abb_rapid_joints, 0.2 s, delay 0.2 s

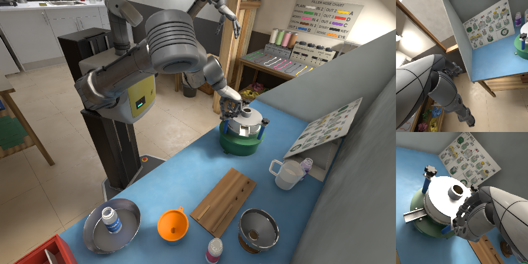R joints 122 40 -106 130 66 -62 116, 529 48 984, -1 0 -100, 99 15 -1, 22, tips 15 31 134, 26 69 135, 6 69 134, -11 47 60. L joints -28 93 76 115 102 -98 25, 385 555 1197, 0 0 -100, -100 0 0, 104, tips 9 10 133, 25 -112 135, 7 -113 135, -11 -113 131. Torso joints 612. Base. Camera 575 -679 1464, -19 74 -65, 95 30 7
T_ROB_R: MoveAbsJ [122.0,40.3,-106.2,130.5,65.7,-62.3,116.0], vmax, fine, tool0;
T_ROB_R: g_MoveTo 22.2;
T_ROB_R: Set_thumb [15.3,30.6,133.9];
T_ROB_R: Set_index [26.0,69.3,135.2];
T_ROB_R: Set_middle [6.0,68.8,134.4];
T_ROB_R: Set_ring [-11.0,46.8,60.2];
T_ROB_L: MoveAbsJ [-27.8,93.2,76.3,115.3,102.4,-98.0,24.6], vmax, fine, tool0;
T_ROB_L: g_MoveTo 103.7;
T_ROB_L: Set_thumb [8.8,9.9,133.1];
T_ROB_L: Set_index [24.9,-112.4,134.9];
T_ROB_L: Set_middle [6.5,-112.6,135.3];
T_ROB_L: Set_ring [-11.3,-113.3,131.3];
Set_torso [611.8];
Set_base [0.0,0.0,0.0];

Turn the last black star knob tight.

T_ROB_R: MoveAbsJ [128.0,25.7,-103.4,116.5,98.3,-83.3,151.1], vmax, fine, tool0;
T_ROB_R: g_MoveTo 7.5;
T_ROB_R: Set_thumb [16.3,60.6,121.9];
T_ROB_R: Set_index [23.6,53.3,130.3];
T_ROB_R: Set_middle [5.9,57.2,129.5];
T_ROB_R: Set_ring [-11.0,46.9,60.3];
T_ROB_L: MoveAbsJ [-27.8,93.4,76.2,115.1,102.5,-97.9,24.7], vmax, fine, tool0;
Set_torso [610.9];
